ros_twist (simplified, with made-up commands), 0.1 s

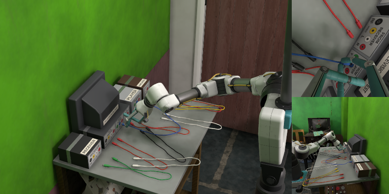R 742 -114 45, 55 -1 -83, 83 -2 55, 34, tips 0 53 154, 8 3 200, -7 5 200. Base. Camera -83 1517 1454, 34 -76 -56, -92 -40 -1

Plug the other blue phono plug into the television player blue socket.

twist: {linear: {x: 0.021, y: 0.001, z: -0.001}, angular: {x: 0.00, y: 0.00, z: 0.00}}
gripper: {position: 0.019}
thumb: {thumb_x: 0.000, thumb_y: 0.000, thumb_z: 0.000}
index: {index_x: 0.000, index_y: 0.000, index_z: 0.000}
middle: {middle_x: 0.000, middle_y: 0.000, middle_z: 0.000}
cmd_vel: {linear: {x: 0.000, y: 0.000}, angular: {z: 0.00}}
